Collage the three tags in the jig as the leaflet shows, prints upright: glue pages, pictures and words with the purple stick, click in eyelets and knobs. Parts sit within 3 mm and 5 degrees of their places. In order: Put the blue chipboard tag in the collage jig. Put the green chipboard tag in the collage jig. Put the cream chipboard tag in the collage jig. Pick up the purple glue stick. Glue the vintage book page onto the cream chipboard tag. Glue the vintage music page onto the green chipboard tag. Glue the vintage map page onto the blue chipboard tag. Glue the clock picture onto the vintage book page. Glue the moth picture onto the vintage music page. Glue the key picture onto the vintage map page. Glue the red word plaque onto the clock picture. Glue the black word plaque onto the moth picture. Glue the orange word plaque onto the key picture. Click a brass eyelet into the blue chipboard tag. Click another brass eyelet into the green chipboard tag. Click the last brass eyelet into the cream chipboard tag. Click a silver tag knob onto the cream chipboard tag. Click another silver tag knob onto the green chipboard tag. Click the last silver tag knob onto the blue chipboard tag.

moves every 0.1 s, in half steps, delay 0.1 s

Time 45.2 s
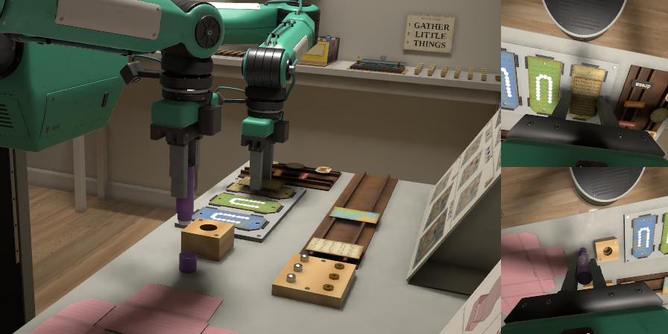C516 R482570456500600500534500594023e410500397 L510592536500600500534500594049e528524626

hold
L499504502
L499508502
L499508502
L498506501
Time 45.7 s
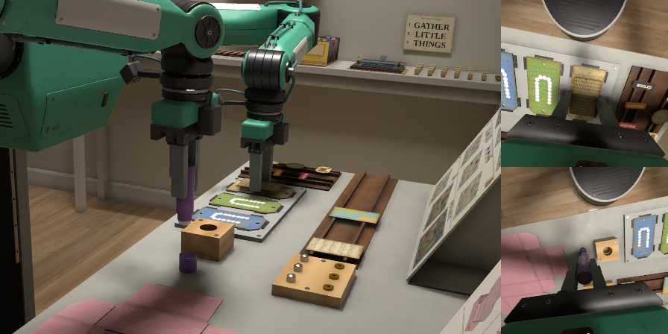C516 R482570456500600500534500594023e410500397 L510593536500600500534500594049e528525626

L498504501
hold
L499500502
L499500502500500500510
L499498502500500500508
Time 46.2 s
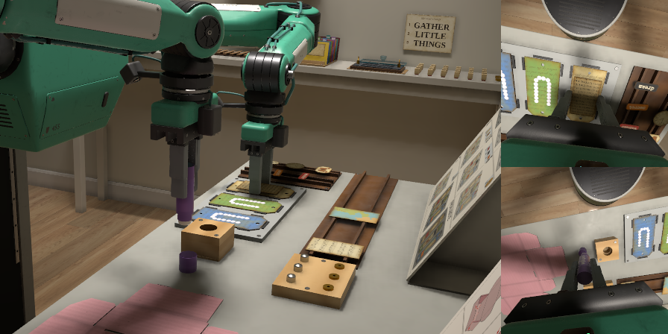C516 R482570456500600500534500594023e410500397 L509594536500600500534500594049e528526626

hold
hold
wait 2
L500494500
L500492500
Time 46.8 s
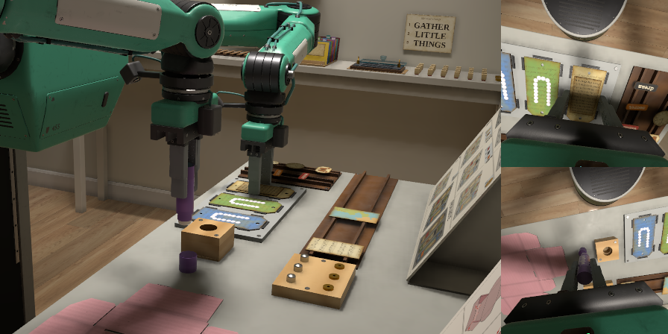C516 R482570456500600500534500594023e410500397 L509594536500600500534500594057e528525626

hold
L499496502
L499496502499500498469
hold
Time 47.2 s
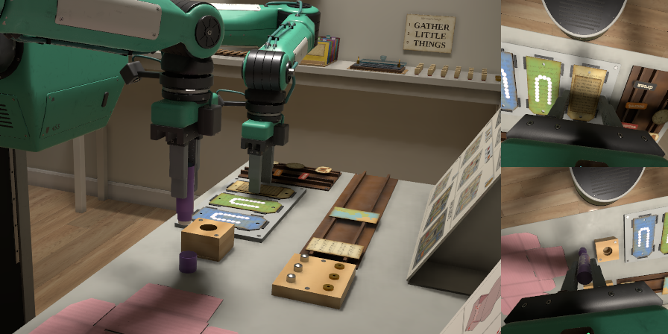C516 R482570456500600500534500594023e410500397 L510593536500600500534500594057e528525626

hold
hold
hold
L498502501
L498504501
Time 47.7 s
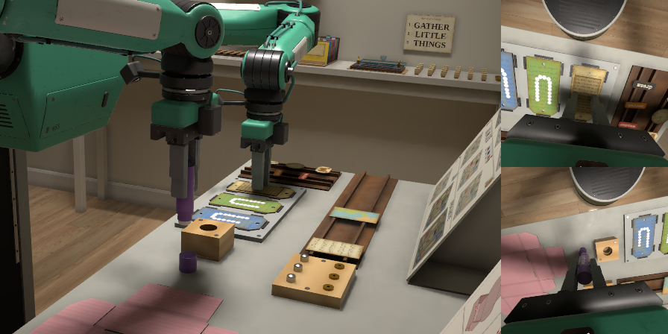C516 R482570456500600500534500594023e410500397 L510593536501600500534500594026e528525626

L501506502
L501508502
hold
hold
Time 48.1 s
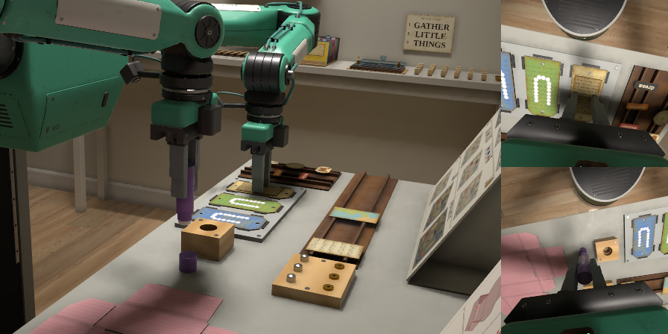C516 R482570456500600500534500594023e410500397 L510594536501600500534500594026e528526626

hold
L498488501
L500472494500500500535
L511468474
L520476450e505482448
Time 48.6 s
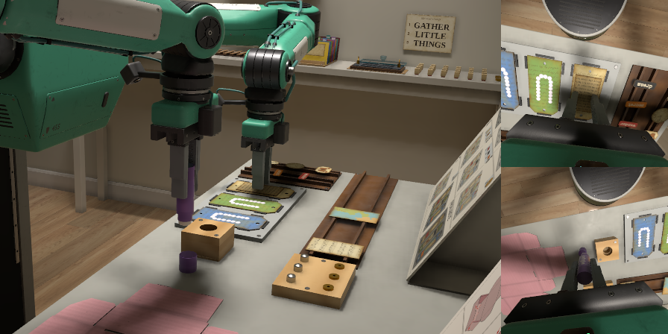C516 R482570456500600500534500594023e410500397 L510592535500600500534500594030e528524625

L527488429e506490431
L533494415
L533498410
L533498410
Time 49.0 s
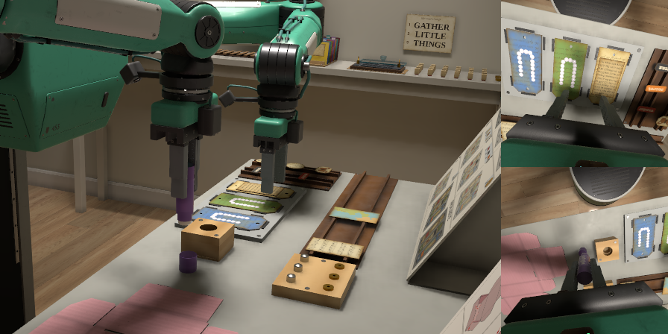C516 R482570456500600500534500594023e410500397 L516589521500600500534500594061e529522612

L533498410
L534498412
L536498412499498498500e484502413
L535500410
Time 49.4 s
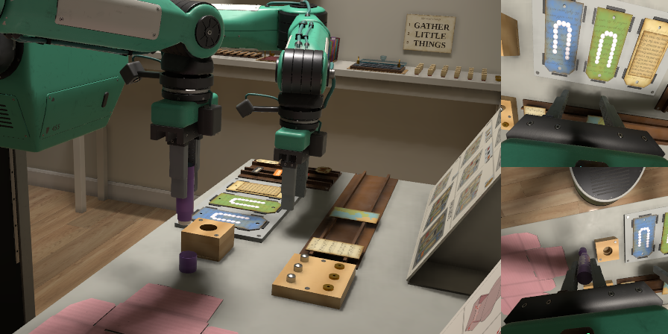C516 R482570456500600500534500594023e410501397 L525588498500600501533499594061e527524588

L535498410
L533498415
L529498424
L525498438
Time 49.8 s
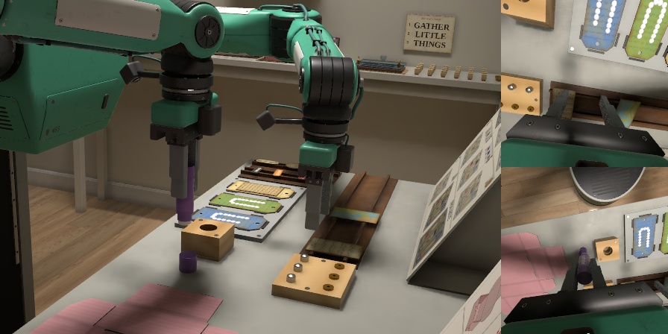C516 R482570456500600500534500594023e410501397 L532589481500600501533499594061e522525573

L518498457
L512498471e480498462
L507498488
hold
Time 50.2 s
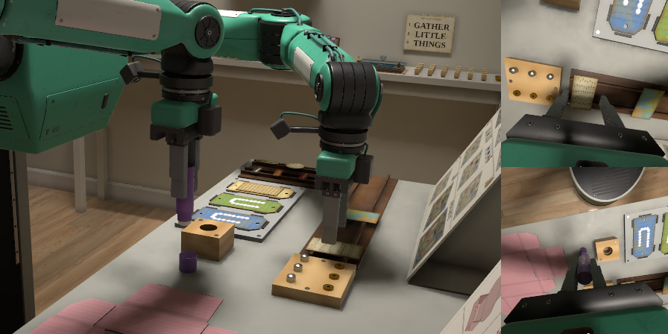C516 R482570456500600500534500594023e410500397 L536588470500600501533499594061e517526560

hold
hold
L499498502
hold
hold
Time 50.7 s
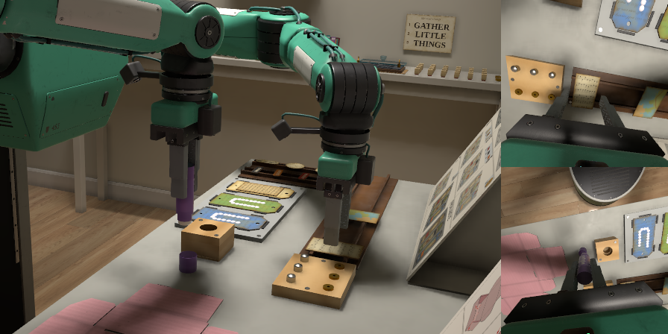C516 R482570456500600500534500594023e410500397 L536589470501600500533499594061e517526560

hold
hold
hold
hold
hold
hold
L499496504
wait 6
L499510502
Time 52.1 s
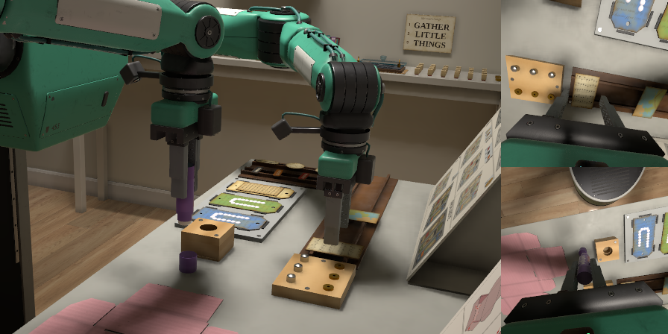C516 R482570456500600500534500594023e410500397 L536588470501600500533499594061e517526561

L499524502
L499526502
R499498502 L498518501498502501500
L498510501
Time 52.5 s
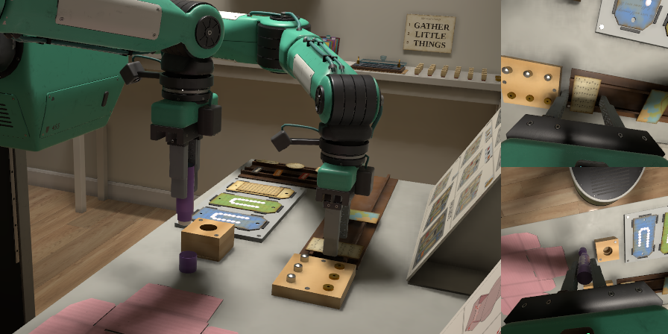C516 R482570456500600500534500594023e410500397 L536594470500600500533500594061e517529561

hold
hold
L497498503500500500480
hold
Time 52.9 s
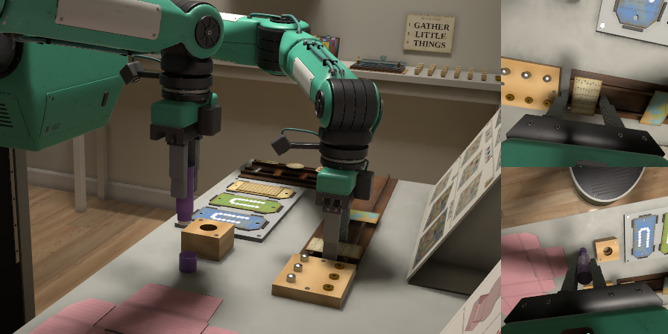C516 R482570456500600500534500594023e410500397 L536594470500600500534500594061e517529561

hold
hold
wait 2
L499484504
L494472508
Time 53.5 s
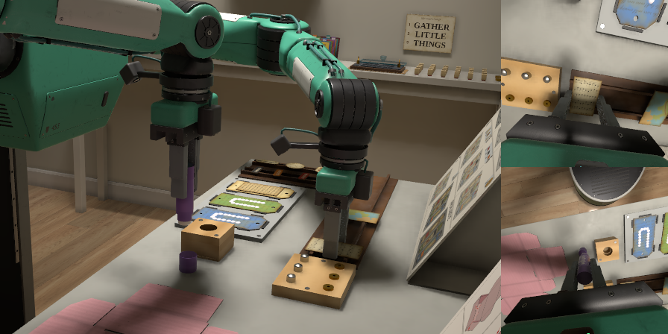C516 R482570456500600500534500594023e410500397 L536593470500600500534500594049e517529561

L480470525
L468476545
Re502502499 L457484565e530484564
L448492576
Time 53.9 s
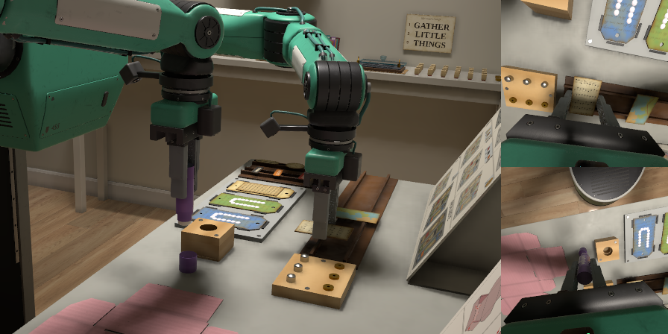C516 R482570456500600500534500594023e410500397 L531589476501600500534500594049e520526567

L443498582
L443498582
L443498582e518496566
L443498582e514490567
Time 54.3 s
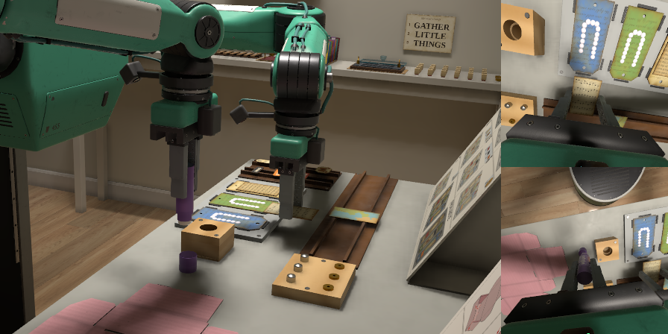C516 R482570456500600500534500594023e410500397 L518588495501600499534500594049e527524588

L443500580
L444500578
L454502568
L461510558
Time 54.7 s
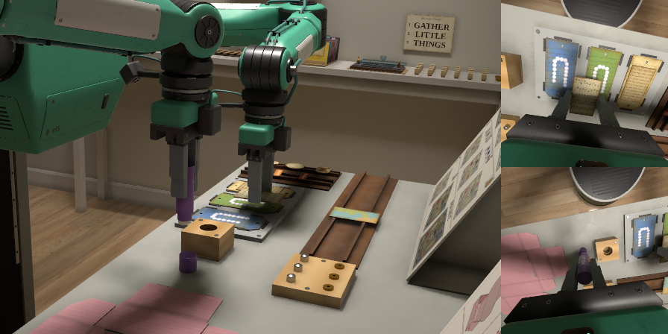C516 R482570456500600500534500594023e410501397 L507589511501600499534500594049e529523601

L472514540
L484516522
L491510511
hold
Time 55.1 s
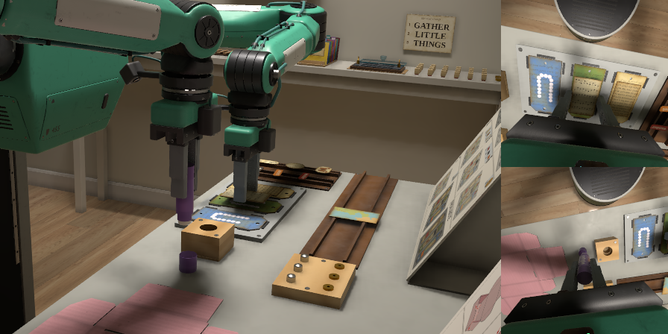C516 R482570456500600500534500594023e410501397 L502592517500600500534500594049e529525605

hold
hold
L500504500
L500508500
L499508502
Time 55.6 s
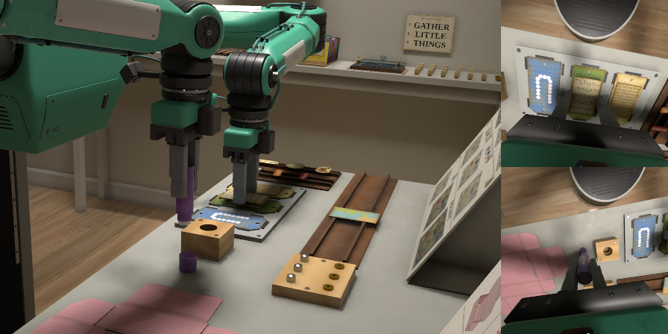C516 R482570456500600500534500594023e410501397 L503593517500600500534500594049e529525605

L499506502
L499504502
L501502502
hold
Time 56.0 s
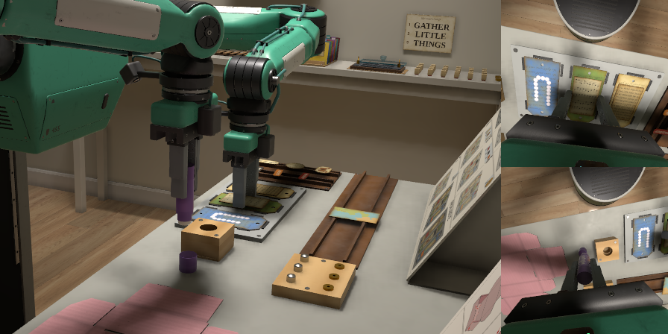C516 R482570456500600500534500594023e410501397 L503594517500600500534500594049e529526605

L499498502500500500510
L499498502500500500508
hold
hold
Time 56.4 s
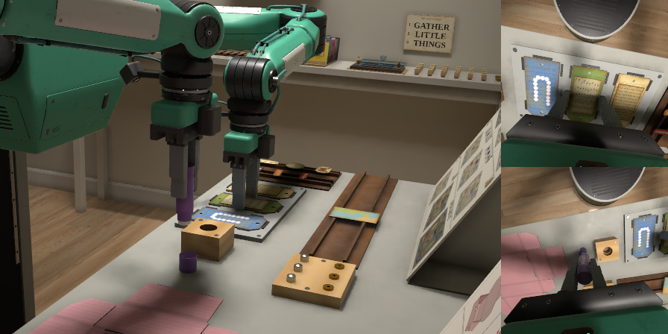C516 R482570456500600500534500594023e410501397 L503594517500600500534500594057e529526605

hold
hold
L499494502
L499490502
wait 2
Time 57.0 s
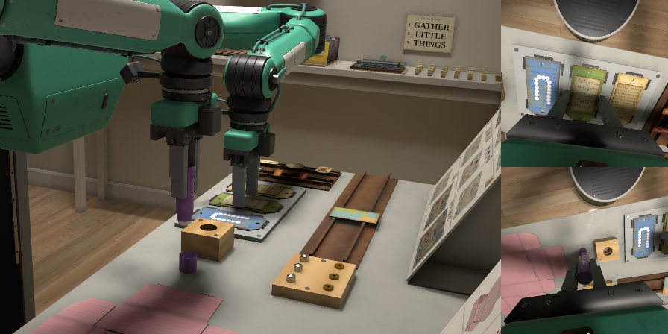C516 R482570456500600500534500594023e410501397 L503593517500600500534500594057e529526605

L499498502500500500469
hold
hold
hold
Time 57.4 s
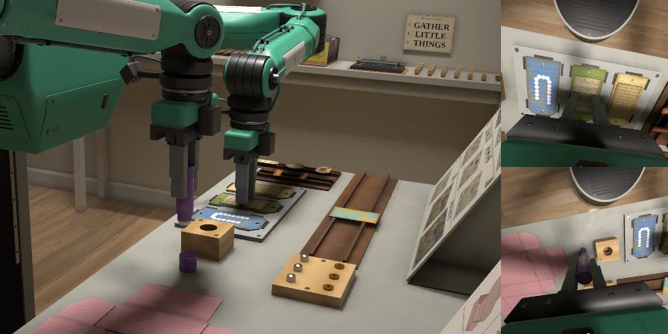C516 R482570456500600500534500594023e410501397 L503593517500600500534500594026e529525605

hold
L498500501
L498502501
L501506502
L501508502
L499506502
